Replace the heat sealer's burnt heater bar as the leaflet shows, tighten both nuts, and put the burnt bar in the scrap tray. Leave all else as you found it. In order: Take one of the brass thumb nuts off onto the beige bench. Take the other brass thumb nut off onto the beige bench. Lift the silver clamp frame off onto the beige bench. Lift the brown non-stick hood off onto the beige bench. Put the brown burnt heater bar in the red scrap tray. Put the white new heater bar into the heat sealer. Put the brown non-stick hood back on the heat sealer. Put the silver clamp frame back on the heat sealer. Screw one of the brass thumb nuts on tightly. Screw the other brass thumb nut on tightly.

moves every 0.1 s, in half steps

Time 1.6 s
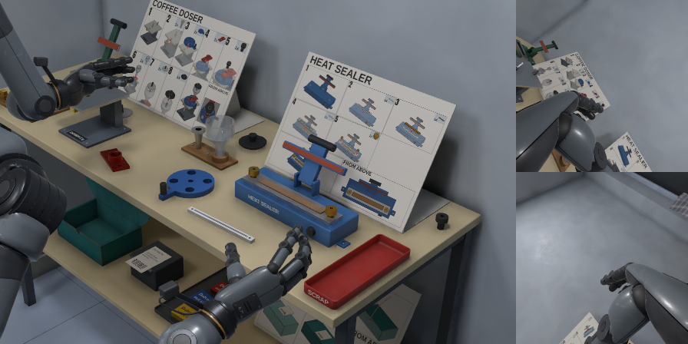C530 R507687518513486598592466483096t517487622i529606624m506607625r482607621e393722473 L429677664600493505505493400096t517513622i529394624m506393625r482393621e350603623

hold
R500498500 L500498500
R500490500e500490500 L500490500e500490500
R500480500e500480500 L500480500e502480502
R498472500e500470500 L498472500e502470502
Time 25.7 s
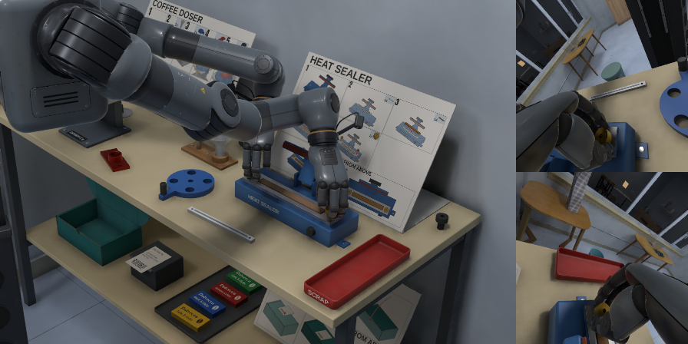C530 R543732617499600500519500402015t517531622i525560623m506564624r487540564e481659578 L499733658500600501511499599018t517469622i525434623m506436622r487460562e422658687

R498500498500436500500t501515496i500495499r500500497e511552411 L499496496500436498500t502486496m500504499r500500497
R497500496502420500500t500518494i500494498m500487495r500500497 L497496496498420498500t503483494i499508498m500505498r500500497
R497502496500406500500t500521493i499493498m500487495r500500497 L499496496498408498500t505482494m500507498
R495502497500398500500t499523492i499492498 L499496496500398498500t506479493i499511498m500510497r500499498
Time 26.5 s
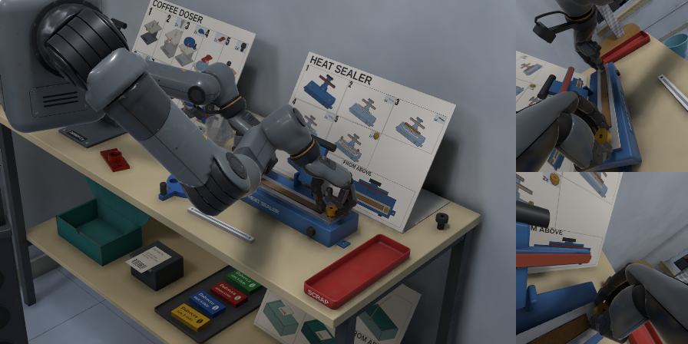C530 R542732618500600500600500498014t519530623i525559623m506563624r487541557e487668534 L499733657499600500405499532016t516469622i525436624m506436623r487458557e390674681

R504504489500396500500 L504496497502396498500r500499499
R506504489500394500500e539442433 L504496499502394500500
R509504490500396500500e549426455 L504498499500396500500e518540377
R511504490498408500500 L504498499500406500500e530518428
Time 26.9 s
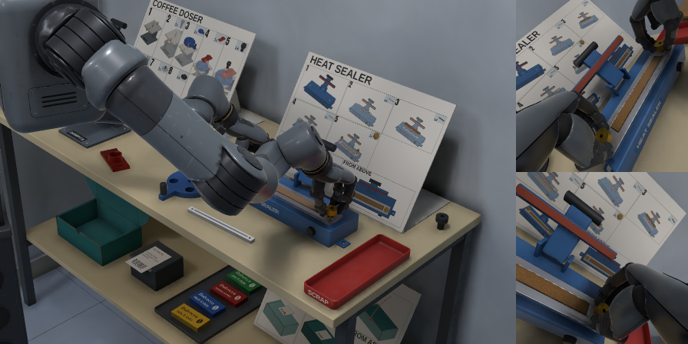C530 R542732618500600500572500569015t519530623i525560623m506563624r487542557e495656520 L499733657500600499410499456016t517468622i525436624m506437623r486457556e387686654

R512504490498426500500 L504498499502424500500e537504478
R513504492500440500500t498522492r500501500 L504500499502438500500e541498503
R515504491500444500500 L502500502500442502500e544496509
R517504491498446500500e537434538 L504500501500446502500e546494508
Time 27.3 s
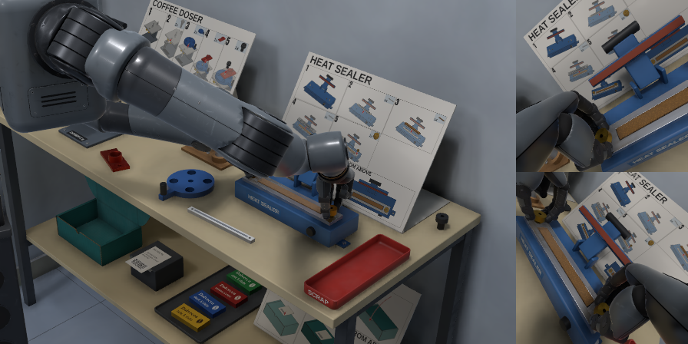C530 R541732617500600501534500594015t518530623i525560623m506563624r486543557e504640522 L499733656501600500440500420016t517468622i525435624m506437623r486457556e396686652

R519504491498452500500e522462537 L504500501500450502500e546492506
R519502493498452500500t501523492i499491497m500488495e505500528 L502500502500452502500e546492506
R519502495498450498500e491534520 L504502501500450502500e546492496
R519502495500438498500e486548535 L505502503498436502500
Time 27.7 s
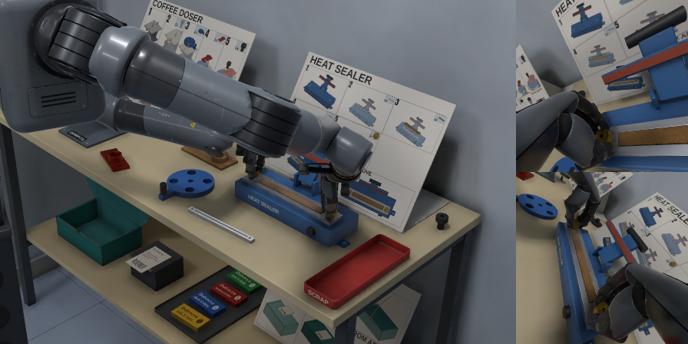C530 R541731617500600500492500600015t520531623i525561624m506563624r486543557e506639528 L499733656501600501479501402016t518469622i525436624m506437623r486457556e405685652

R517504495500420500500 L505500503498420502500
R518504497500416500500 L505502503498416502500e571482454
R516502499500422500500 L505502503498422502500e568476484
R514502502500428498500 L503502504498428500500e562472496
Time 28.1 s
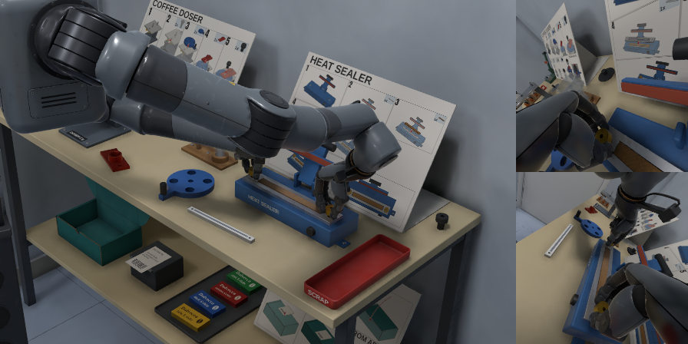C530 R542732616499600501437499578014t521533622i525562624m506565624r486543557e504645545 L499733656501600500537500407016t517469622i525436624m506437623r486457556e420681643

R512502502500446498500 L503502504500446500500
R511502502498474498500 L503502504500476502500
R509502505 L503502504498494502500
hold
